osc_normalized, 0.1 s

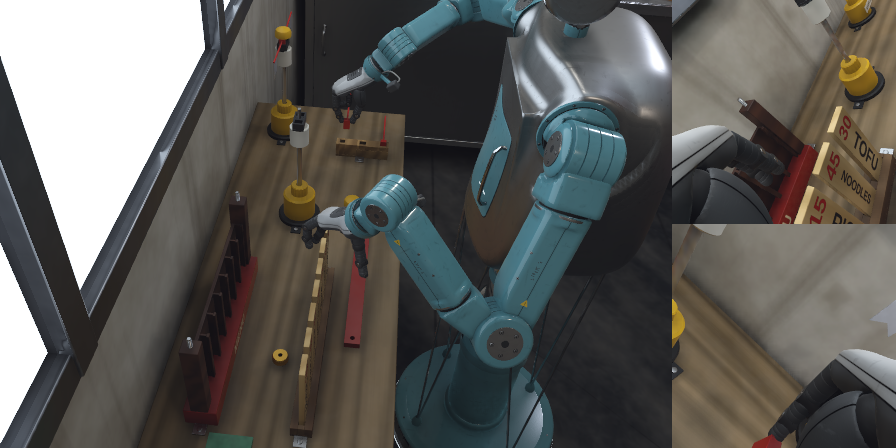R 428 -307 168, 1 -2 -100, 100 -1 1, 4, tips 15 32 124, 16 58 126, 7 45 63. L 398 230 228, 0 0 -100, -82 57 0, 96, tips 15 12 123, 21 -106 124, 4 -106 125. Base. Camera 349 1058 1065, 5 -74 -68, -99 -10 4

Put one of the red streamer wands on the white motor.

[0.057, 0.109, 0.113, -0.020, -0.007, -0.001, 1.00, 0.000, 0.000, 0.000, 0.000, 0.000, 0.000, 0.000, 0.000, 0.000, 0.000, 0.000, 0.000, 0.000, 0.000, 0.000, -1.00, 0.000, 0.000, 0.000, 0.000, 0.000, 0.000, 0.000, 0.000, 0.000, 0.000, 0.000, 0.000]
